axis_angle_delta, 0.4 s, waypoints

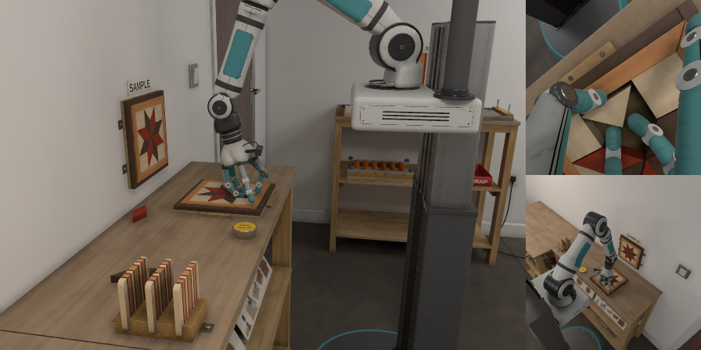R 442 79 33, -29 1 -96, 96 -1 -29, 34, tips 0 -25 147, 102 -33 139, 14 20 146, -15 20 147, -105 -34 136. Base. Camera 185 1283 465, 17 -94 -30, -98 -18 0

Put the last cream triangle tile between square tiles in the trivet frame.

position: -1.2 0.0 0.2; gripper: 3.5; thumb: 0.0 0.0 0.0; index: 0.9 -0.3 -0.8; middle: 0.0 0.1 0.0; ring: 0.0 0.0 0.0; little: -0.7 -0.2 -0.7
base: 0.0 0.0 0.0
